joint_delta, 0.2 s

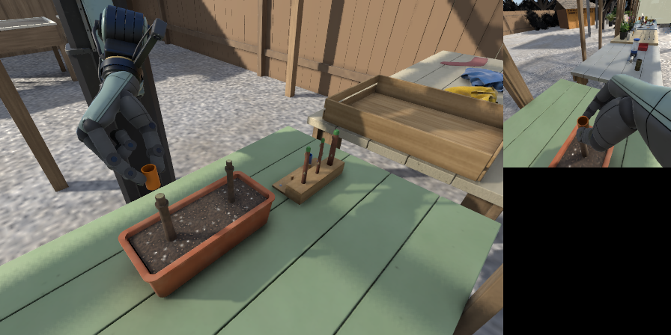R joints -4 9 120 -21 -81 74, 666 -11 234, 55 28 -78, 45 -89 0, 7, tips 19 38 148, 21 73 150, 8 54 76, -14 52 68. Torso joints 761. Camera 1048 -18 495, -71 37 -60, 46 89 0

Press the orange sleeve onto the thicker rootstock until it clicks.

R496505483496511508493t501514496i502487496m500500500r500500500
